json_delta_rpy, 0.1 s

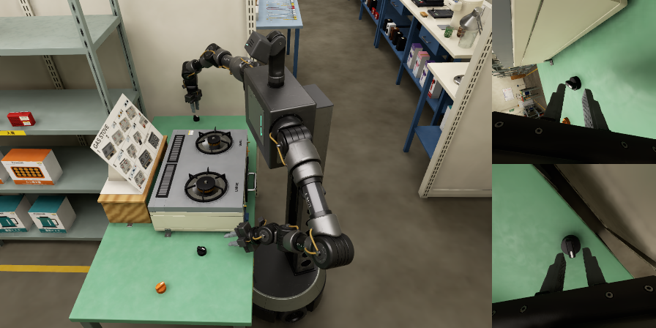R 303 -793 925, 0 0 -100, -75 -67 0, 28. L 332 266 937, 66 -50 -56, -28 53 -80, 28. Base. Camera 467 1164 2120, -18 -74 -65, -96 27 -4

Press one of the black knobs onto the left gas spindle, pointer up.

{"left": {"position": {"x": 10.4, "y": -1.3, "z": 1.0}, "rotation": {"roll": 5.6, "pitch": 0.1, "yaw": -3.2}}}
